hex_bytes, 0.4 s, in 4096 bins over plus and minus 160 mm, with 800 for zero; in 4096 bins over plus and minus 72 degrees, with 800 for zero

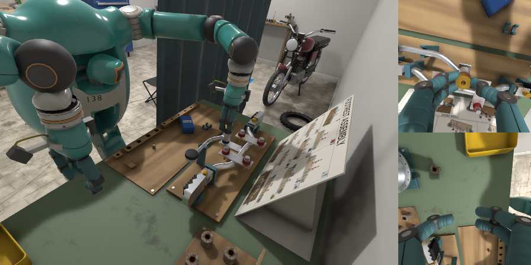R -202 352 300, 0 100 1, -80 0 60, 34, tips 0 -26 130, 12 25 131, -12 25 130. L 131 375 583, 0 100 -1, 43 0 90, 17, tips 0 17 145, 12 -17 146, -12 -17 146. Base. Camera 1346, 5 57 82, 100 -9 0

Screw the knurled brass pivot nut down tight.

800800800800800800BB18008008008008008008008008007EB80180280A7F9D3FFAA800800800800800800800800800800800800
